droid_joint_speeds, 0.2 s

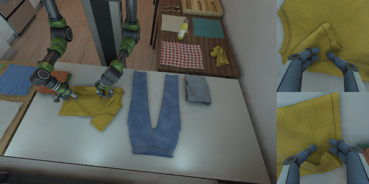R joints -4 2 94 40 -91 100, 481 -124 26, -1 0 -100, -6 -100 0, 32, tips 0 -24 145, 12 25 146, -12 25 146. L joints -10 -8 104 37 -81 112, 425 96 21, -1 0 -100, 23 -97 0, 18, tips 0 18 146, 12 -17 147, -12 -17 147. Torso joints 657. Base. Camera 826 329 838, -48 -2 -88, -11 99 3

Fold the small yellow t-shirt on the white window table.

[0.01, -0.01, 0.14, 0.01, -0.16, 0.01, 0.96, 0.000, 0.036, -0.014, 0.000, -0.029, -0.010, 0.000, -0.029, -0.010, 0.00, 0.00, 0.00, 0.00, 0.00, 0.00, 0.85, 0.000, 0.000, 0.000, 0.000, 0.000, 0.000, 0.000, 0.000, 0.000, 0.000, 0.000, 0.000, 0.00]
